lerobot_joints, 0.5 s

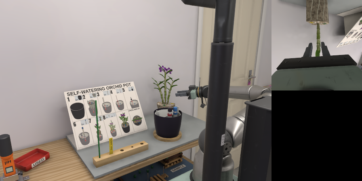R joints -82 -73 -98 97 13 32 -98, 570 -317 186, 86 48 -18, -50 86 -9, 30. Torso joints 503. Base. Camera -413 621 562, 82 -51 -25, -54 -84 -2
{"j1.pos": -81.8, "j2.pos": -72.9, "j3.pos": -98.4, "j4.pos": 97.5, "j5.pos": 12.8, "j6.pos": 32.1, "j7.pos": -98.2, "grip.pos": 27, "t1.pos": 503.0, "forward.pos": 0.0, "left.pos": 0.0, "turn_left.pos": 0.0}

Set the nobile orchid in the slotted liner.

{"j1.pos": -85.9, "j2.pos": -74.5, "j3.pos": -100.2, "j4.pos": 93.7, "j5.pos": 12.8, "j6.pos": 36.6, "j7.pos": -96.6, "grip.pos": 27, "t1.pos": 503.0, "forward.pos": 0.0, "left.pos": 0.0, "turn_left.pos": 0.0}
